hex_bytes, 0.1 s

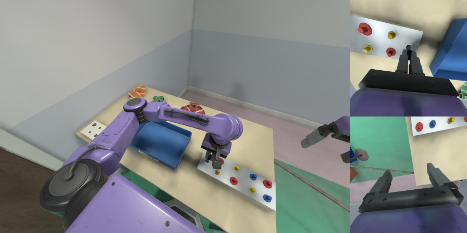R 486 352 171, 0 100 0, -88 0 47, 94. L 152 494 213, 0 100 0, -88 0 47, 11. Base. Head 28 48. Camera 1390, 0 74 67, 100 0 0

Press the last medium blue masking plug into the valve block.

8008008008008008000007FD801821800800800FF3800800800800800
